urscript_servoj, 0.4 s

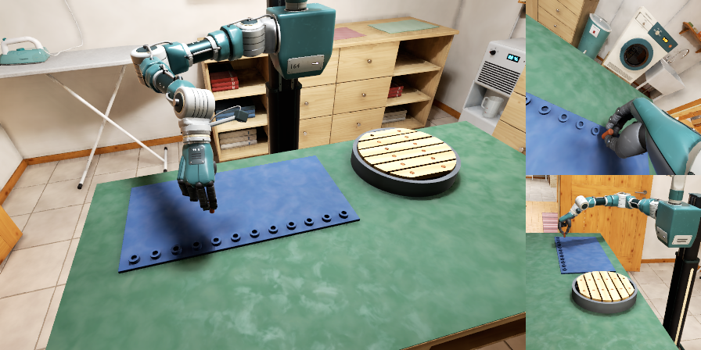R joints 81 72 -83 94 65 -59 38, 593 -391 118, 0 -1 -100, 99 -17 0, 4, tips 15 36 124, 23 58 125, 7 54 125, -10 41 61, -22 40 55. Torso joints 656. Base. Camera 1127 -380 586, -78 17 -61, 24 97 -4
servoj([1.4178, 1.2622, -1.4415, 1.6475, 1.1355, -1.0250, 0.6615])
rq_move(243)
set_thumb([0.015, 0.036, 0.124])
set_index([0.023, 0.058, 0.125])
set_middle([0.007, 0.054, 0.125])
set_ring([-0.010, 0.041, 0.061])
set_little([-0.022, 0.040, 0.055])
set_torso([0.656])
set_base([0.000, 0.000, 0.0000])

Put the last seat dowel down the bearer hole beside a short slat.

servoj([1.3963, 1.1970, -1.4250, 1.8777, 1.0372, -1.1071, 0.8358])
rq_move(255)
set_thumb([0.015, 0.041, 0.123])
set_index([0.023, 0.056, 0.124])
set_middle([0.007, 0.053, 0.125])
set_ring([-0.010, 0.040, 0.062])
set_little([-0.021, 0.040, 0.056])
